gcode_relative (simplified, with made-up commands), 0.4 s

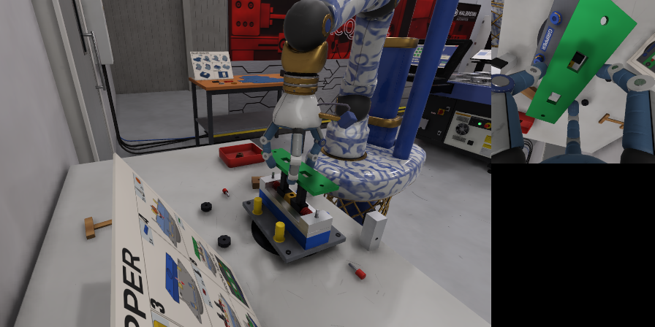R 523 125 163, 1 -1 -100, 96 -29 1, 70, tips 0 -46 147, 36 21 146, -35 21 146. Base. Camera 899 411 394, -60 -67 -44, -75 66 2

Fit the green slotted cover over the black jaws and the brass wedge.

G91 G1 X1.5 Y0.8 Z-3.5 A0.0 B0.0 C0.0 S55.1
